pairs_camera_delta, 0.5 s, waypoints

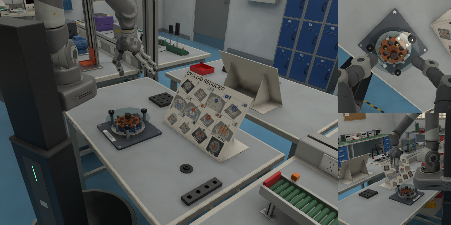R -187 -194 1254, -2 87 49, 99 9 -12, 59, tips 0 -42 176, 30 124 157, 0 40 178, -30 123 159. Base. Camera 722, 2 -87 -48

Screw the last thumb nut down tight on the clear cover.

position x=+0 y=-5 z=-3 rotation rx=-0.4 ry=+0.1 rz=+0.3 grip=+1 thumb thumb_x=+0 thumb_y=+0 thumb_z=+0 index index_x=+0 index_y=+0 index_z=+0 middle middle_x=+0 middle_y=+0 middle_z=+0 ring ring_x=+0 ring_y=+2 ring_z=-2 | base forward=+0 left=+0 turn_left=+0.0
